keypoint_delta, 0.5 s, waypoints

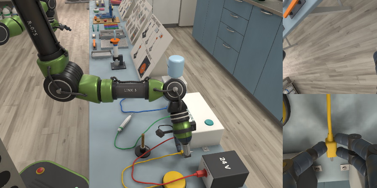R 156 622 515, 17 98 3, -16 0 99, 10, tips 0 -12 144, 12 15 146, -12 15 146. L -481 515 1294, 21 83 52, -40 56 -73, 126, tips 0 75 145, 12 -74 147, -12 -74 147. Base. Camera 664, 1 58 81, 100 -1 0

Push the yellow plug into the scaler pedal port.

R478454558498500511501500491t500525488i500476489m500478490 L499500500 B500500500
